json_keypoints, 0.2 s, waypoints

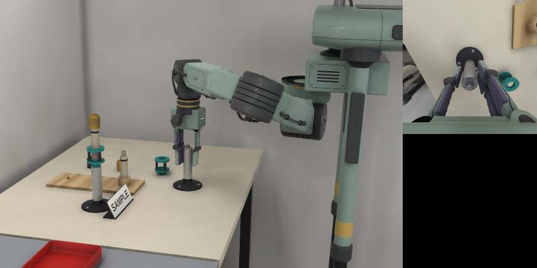R 538 44 84, 0 0 -100, 98 -21 0, 33. Base. Camera 172 1498 584, 21 -94 -28, -97 -22 1
{"arm": {"points": [538.0, 44.1, 203.6, 512.0, 49.5, 83.6, 564.2, 38.5, 83.6]}, "base": [0.0, 0.0, 0.000]}

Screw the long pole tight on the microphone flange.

{"arm": {"points": [537.7, 44.1, 203.7, 520.2, 39.8, 83.6, 555.6, 48.4, 83.7]}, "base": [-0.1, 0.1, 0.000]}
